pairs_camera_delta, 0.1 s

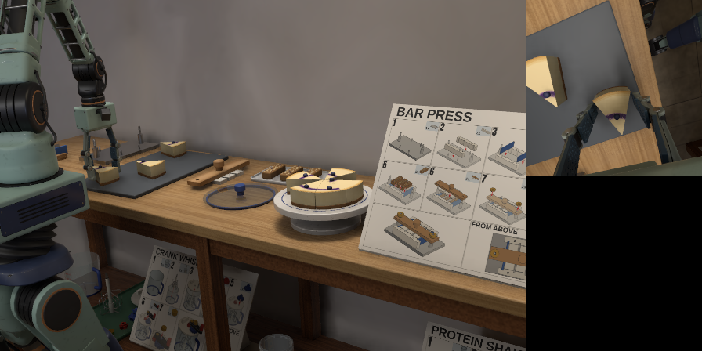R -444 -17 1840, 8 95 29, -65 27 -71, 71. Base. Camera 538, -8 -95 -29

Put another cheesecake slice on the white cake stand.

position x=+0 y=+8 z=+2 rotation rx=+0.0 ry=+0.5 rz=+0.2 grip=-17 | base forward=+0 left=+0 turn_left=+0.0
